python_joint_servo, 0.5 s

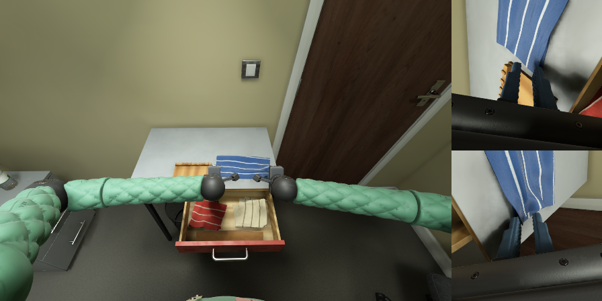R joints 46 55 -84 127 0 -72 -3, 644 -203 834, 77 0 -64, 64 0 77, 18. L joints 50 37 -89 123 0 -85 -1, 648 43 834, 76 0 -64, -64 0 -76, 18. Torso joints 757. Base. Head 0 46. Camera 142 -2 1516, 69 0 -72, 0 -100 0
right.servo_j([0.797, 0.962, -1.471, 2.224, 0.000, -1.258, -0.061])
right.gripper.move(0.018)
left.servo_j([0.870, 0.649, -1.549, 2.139, 0.005, -1.485, -0.021])
left.gripper.move(0.018)
torso.move(0.757)
base.move(0.000, 0.000, 0.000)
head.move(-0.001, 0.800)

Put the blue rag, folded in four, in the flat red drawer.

right.servo_j([0.803, 0.980, -1.463, 2.273, 0.051, -1.292, -0.077])
left.servo_j([0.870, 0.653, -1.538, 2.187, 0.041, -1.530, -0.032])
